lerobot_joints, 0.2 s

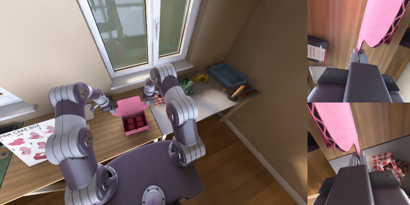R joints -1 41 24 80 18 35 -98, 516 -138 971, 2 18 -98, 100 -9 1, 10. L joints -2 45 17 82 17 37 -99, 520 137 974, 0 -18 -98, -100 -5 1, 9. Torso joints 811. Base. Camera 13 -24 1677, 55 -20 -81, -33 -94 0
{"right_j1.pos": -1.5, "right_j2.pos": 40.8, "right_j3.pos": 23.7, "right_j4.pos": 79.8, "right_j5.pos": 17.6, "right_j6.pos": 35.3, "right_j7.pos": -98.0, "right_grip.pos": 11, "left_j1.pos": -1.5, "left_j2.pos": 44.7, "left_j3.pos": 17.0, "left_j4.pos": 81.8, "left_j5.pos": 16.9, "left_j6.pos": 37.2, "left_j7.pos": -98.8, "left_grip.pos": 10, "t1.pos": 810.7, "forward.pos": 0.0, "left.pos": 0.0, "turn_left.pos": 0.0}

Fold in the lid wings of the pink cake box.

{"right_j1.pos": -2.1, "right_j2.pos": 37.8, "right_j3.pos": 25.3, "right_j4.pos": 84.0, "right_j5.pos": 18.9, "right_j6.pos": 30.3, "right_j7.pos": -86.2, "right_grip.pos": 11, "left_j1.pos": -2.1, "left_j2.pos": 41.6, "left_j3.pos": 19.0, "left_j4.pos": 86.4, "left_j5.pos": 18.8, "left_j6.pos": 31.4, "left_j7.pos": -87.2, "left_grip.pos": 10, "t1.pos": 810.3, "forward.pos": 0.0, "left.pos": -0.2, "turn_left.pos": 0.0}
